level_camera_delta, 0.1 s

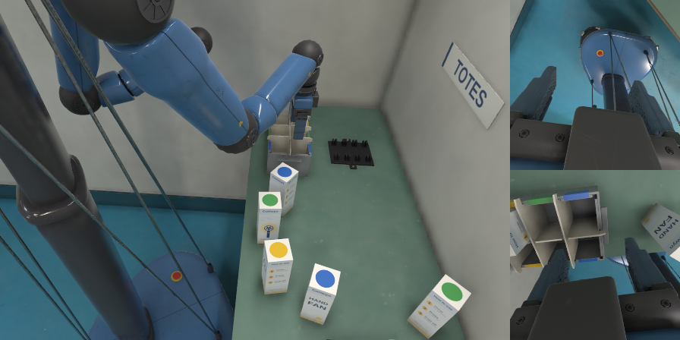R 143 610 808, 0 100 0, 1 0 -100, 74. L -138 607 860, 0 100 0, 44 0 -90, 94. Base. Camera 806, 2 70 71, 100 -3 0

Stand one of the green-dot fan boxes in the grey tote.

R530501447500492500500 L500500500 B500500500
